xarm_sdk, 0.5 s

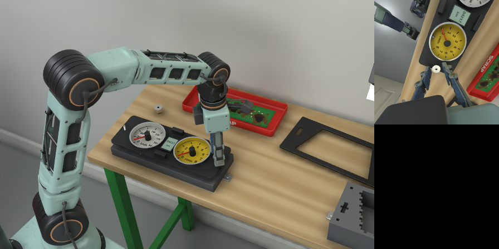R 435 -148 59, -1 0 -100, 70 71 0, 36. Base. Camera -358 -755 1163, 53 47 -70, 59 -80 -9
arm.set_servo_cartesian([434.7, -148.5, 59.3, -179.7, -0.3, 135.5])
arm.set_gripper_position(223)
base.move(0.0, 0.0, 0.0)

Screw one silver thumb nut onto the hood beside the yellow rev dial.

arm.set_servo_cartesian([434.7, -148.7, 59.2, -179.7, -0.4, 138.5])
arm.set_gripper_position(75)
